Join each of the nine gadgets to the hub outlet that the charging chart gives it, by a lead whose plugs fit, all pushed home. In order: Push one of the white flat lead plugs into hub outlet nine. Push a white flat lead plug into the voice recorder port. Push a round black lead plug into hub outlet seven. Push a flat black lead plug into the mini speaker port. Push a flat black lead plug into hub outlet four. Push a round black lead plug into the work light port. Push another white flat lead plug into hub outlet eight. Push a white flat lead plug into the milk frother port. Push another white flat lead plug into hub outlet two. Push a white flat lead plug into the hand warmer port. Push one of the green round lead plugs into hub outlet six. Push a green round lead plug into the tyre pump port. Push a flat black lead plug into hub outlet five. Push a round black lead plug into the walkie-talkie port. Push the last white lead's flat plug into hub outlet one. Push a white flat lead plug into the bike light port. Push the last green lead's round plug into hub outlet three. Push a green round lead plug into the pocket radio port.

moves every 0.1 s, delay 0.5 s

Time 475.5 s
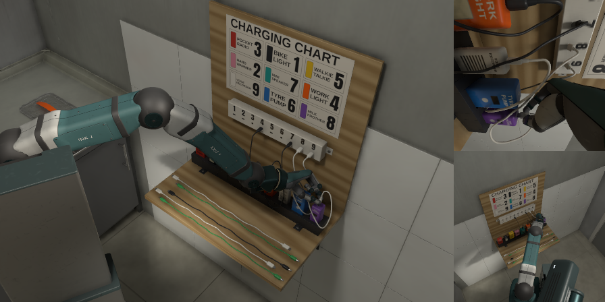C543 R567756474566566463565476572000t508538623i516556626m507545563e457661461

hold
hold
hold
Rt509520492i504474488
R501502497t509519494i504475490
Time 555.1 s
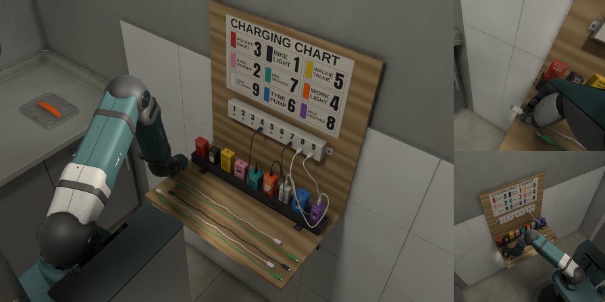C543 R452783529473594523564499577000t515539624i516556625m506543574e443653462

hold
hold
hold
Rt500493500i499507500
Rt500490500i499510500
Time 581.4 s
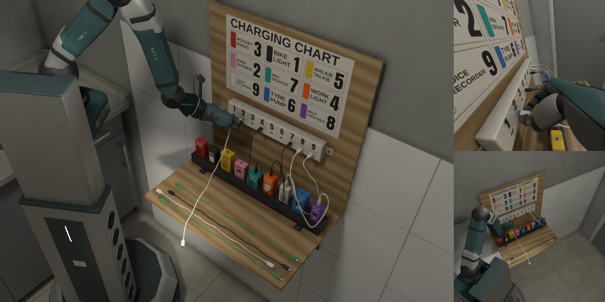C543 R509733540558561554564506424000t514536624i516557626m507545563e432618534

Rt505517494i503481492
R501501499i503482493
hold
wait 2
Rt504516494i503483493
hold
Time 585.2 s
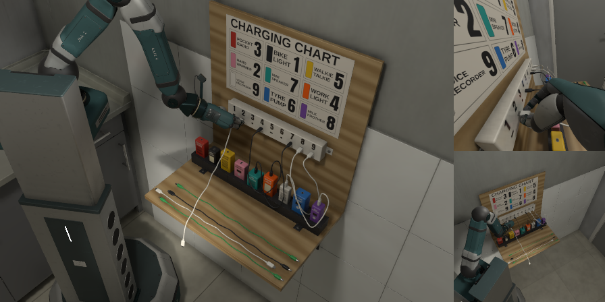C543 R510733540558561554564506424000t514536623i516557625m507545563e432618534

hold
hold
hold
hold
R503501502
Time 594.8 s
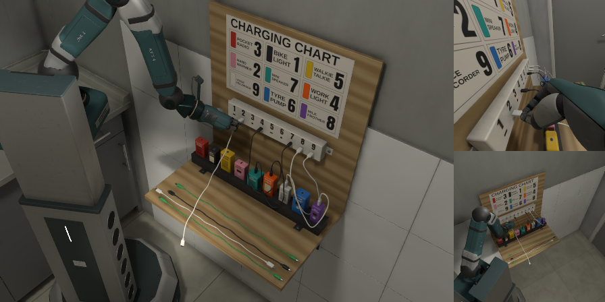C543 R508733538559562552564505423000t516541623i517551624m506545563e431618533

hold
hold
R506501504
R507501505501500499500
R508501506
R509501506500499500500
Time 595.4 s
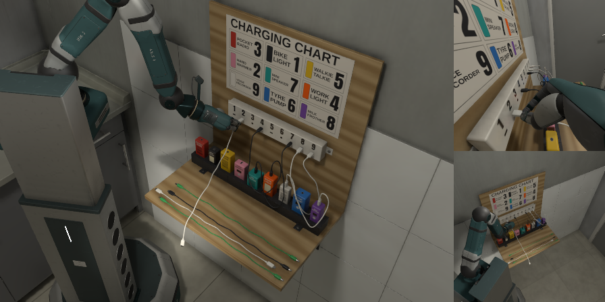C543 R508734538558562552564505423000t516541623i517551625m506545563e432618533

R509501506
R509501506
hold
R508501507
hold
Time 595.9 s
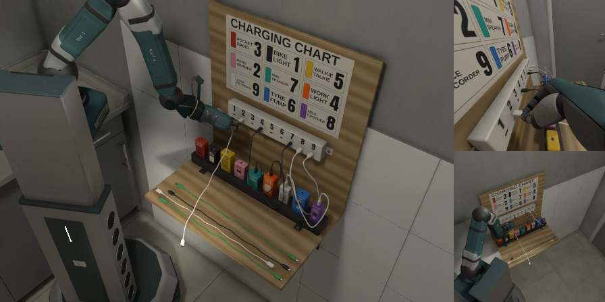C543 R508734538559561553563505423000t514542622i517552625m506545563e432618533

hold
R509501505
hold
hold
hold
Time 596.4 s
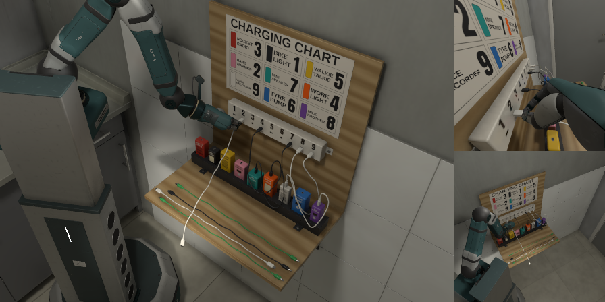C543 R508733538558562553564506423000t514543622i516553625m506545563e432618533

hold
R507501505t504509497
R506501504t504503499i502491496m500500502
R505501503500500499500t503491501i500504499m500499504
R503500502t503483502i499513500m500499506
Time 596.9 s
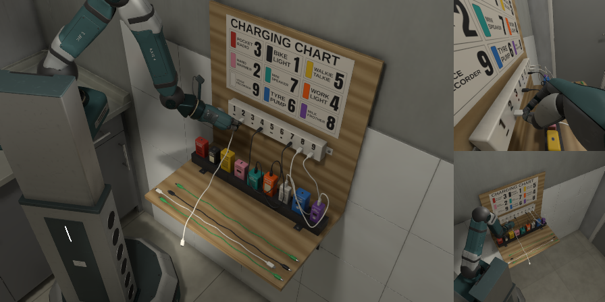C543 R508733538558562553564506423000t513544622i516553625m506545563e432618533

R502499501t503481503i499515501m500499508
R500498499499500500500t502484502i498515501m500499506
R496496496t500494501i499506500m500499504
R493493492499501500500t500500501i499500500m500500502
R491489490498501500500t500502500i500498500
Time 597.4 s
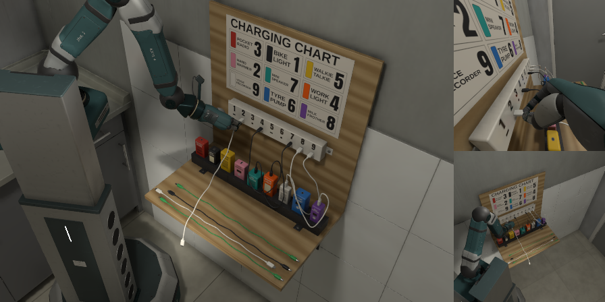C543 R508733538559562553564505423000t513543621i517554625m506545565e432618533

R491484489496500501500
R499474486490497502500
R508466484483493503500i500499500
R514467486482492504500
R514474490486492504500
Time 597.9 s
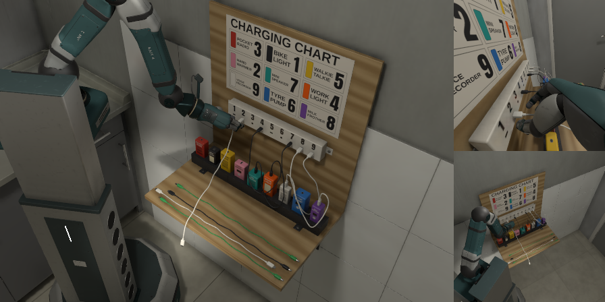C543 R507732537559562552563504423017t515524624i515569625m506543574e430616533

R509486494492496502500
hold
hold
R500500500500500500500
hold
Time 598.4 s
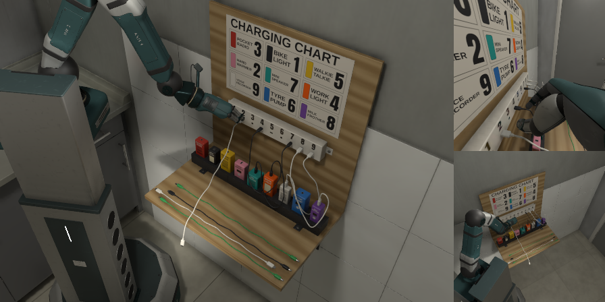C543 R508718529553574542569491428015t515526624i515568625m507544574e416608531

B498500502
B494500506
B490500510
B485500514
B481500518
B477500522
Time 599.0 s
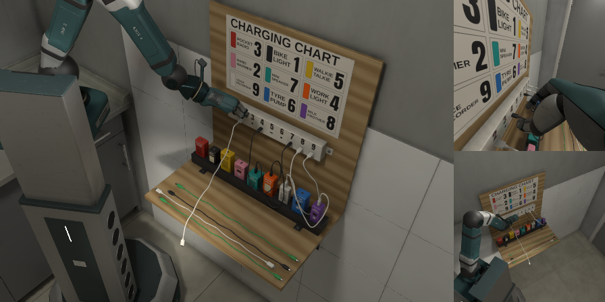C543 R510715528550578538572488432015t515526624i515568625m507544574e414606531

R500500500 B473499526
B468499531
R500500500 B464499533
B461499536
B457498541
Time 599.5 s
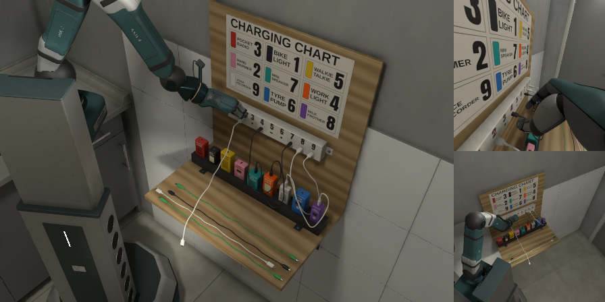C543 R509715527548578540575488435015t515526624i515568625m507544574e412606527

R500500501 B453498545
B450498546
B447498549
B444497553
B441497557
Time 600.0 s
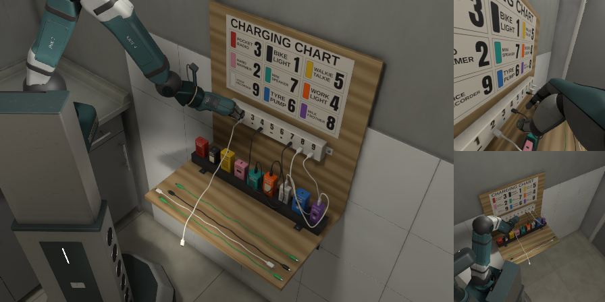C543 R506715525543578546582488444015t515526624i515568625m507544574e410606514

B438496558
R500500500 B435496560
B433496561
B432496563
B429495567
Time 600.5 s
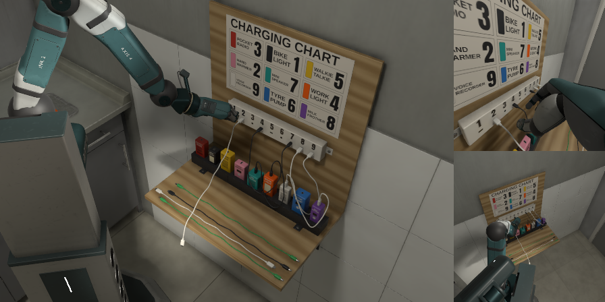C543 R500715522534578553591488459015t515526624i515568625m507544574e408606493

B428495568
B426495568
B425495569
B424495570
B424495571
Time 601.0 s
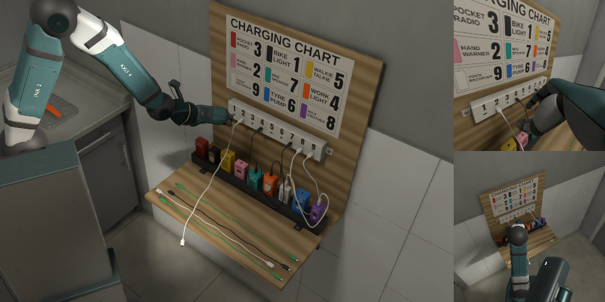C543 R495715516521578559597488481015t515526624i515568625m507544574e412606467

R500500501 B423494572
B423494573
B424494570
B424494569
B424494569
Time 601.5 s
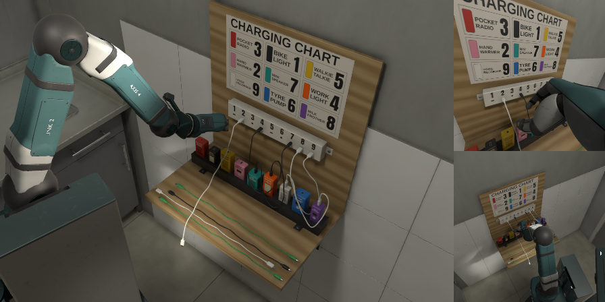C543 R491715508505578563599488507015t515526624i515568625m507544574e423606439

B425495569
B426495568
B427495567
B429495566
B431495563
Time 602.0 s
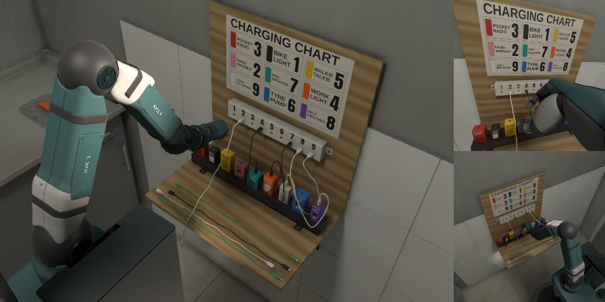C543 R488715499488578562593488534015t515526624i515568625m507544574e442606415

B433495561
B435496558
B438496555
B440497553
B442497550
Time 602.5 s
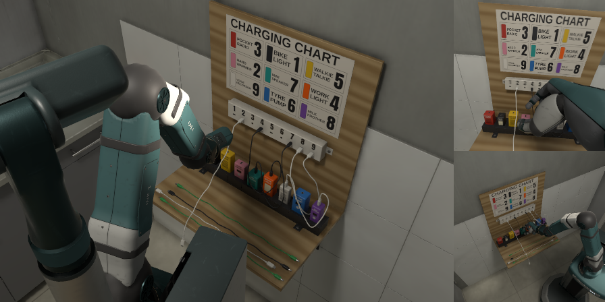C543 R489715490472578557581488557015t515526624i515568625m507544574e466606396

B446497547
B449498545
B452498541
B456498539
R500500500 B460498535
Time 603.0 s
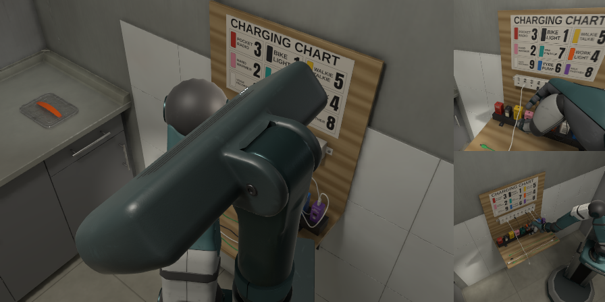C543 R491715483460578549566488574015t515526624i515568625m507544574e490606386

R500500500 B463499530
B467499526
B471499524
B476500520
B480500516
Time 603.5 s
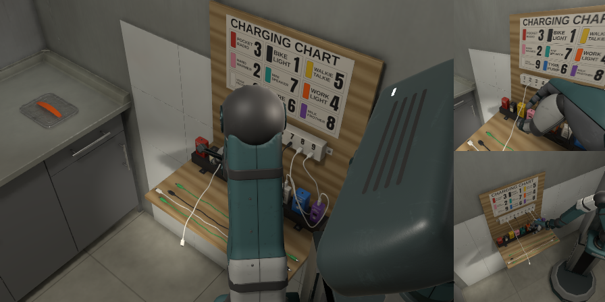C543 R494715477452578541552488584015t515526624i515568625m507544574e510606382

R500500501 B484500514
B488500511
B492500507
hold
hold
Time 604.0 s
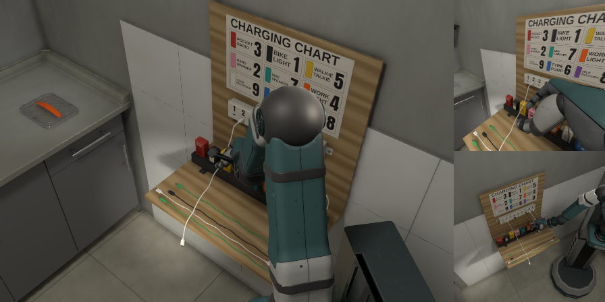C543 R497715474448578536543488590015t515526624i515568625m507544574e523606381

hold
hold
hold
hold
hold
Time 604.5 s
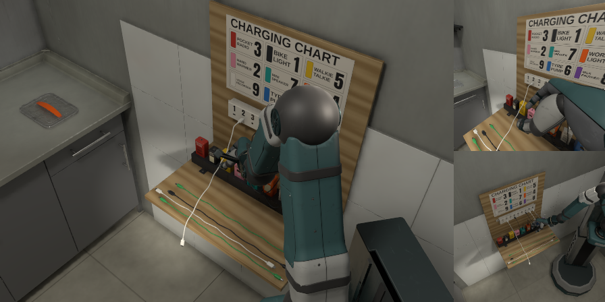C543 R499715474447578534540488591015t515526624i515568625m507544574e528606382

R494508499500496496500
R488517498501492492500
R480527498501487488500
R474535497502484484500
R472538495503482483500
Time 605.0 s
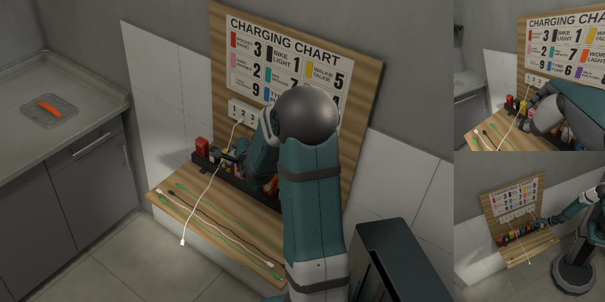C543 R498715474447578534540488591015t515526624i515568625m507544574e528606382

R472538495503481483500
R471538495503481483500
R471539494503481483500
R471539494504480483500
R471539494505480483500
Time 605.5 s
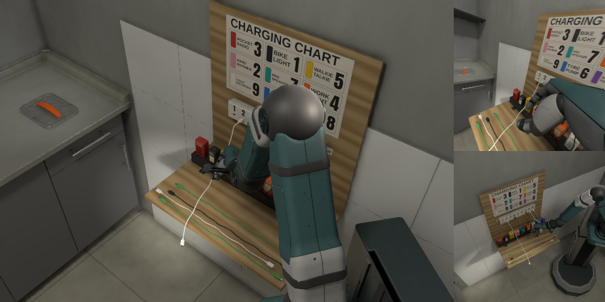C543 R491726473456586527521481596015t515526624i515568625m507544574e523611389

R470539494505480484500
R470539494505480484500
R471539493505480484500
R471539493505480485500
R471539493506480485500
